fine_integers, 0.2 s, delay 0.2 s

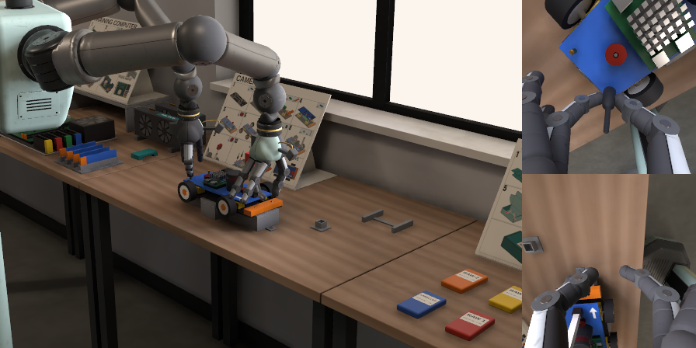R 531 -355 928, 0 0 -100, -97 -26 0, 25, tips 0 -22 144, 23 102 129, 0 21 147, -23 101 131. L 481 12 886, 1 5 -100, -47 -88 -5, 9, tips 0 14 144, 23 -82 144, 0 -13 146, -23 -77 145. Base. Camera -363 -1998 1623, 44 83 -33, 88 -47 0
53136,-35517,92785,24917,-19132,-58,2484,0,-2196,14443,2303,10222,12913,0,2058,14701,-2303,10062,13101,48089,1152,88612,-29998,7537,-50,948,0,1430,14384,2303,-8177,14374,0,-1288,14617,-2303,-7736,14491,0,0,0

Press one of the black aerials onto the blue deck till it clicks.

53129,-35535,92779,24922,-19134,-57,2535,0,-2168,14467,2303,10266,12919,0,2047,14706,-2303,10298,12871,48114,1101,88331,-29999,7533,-76,0,0,-1564,12590,2303,-8142,14392,0,3213,11220,-2303,-7823,14479,-9,0,0
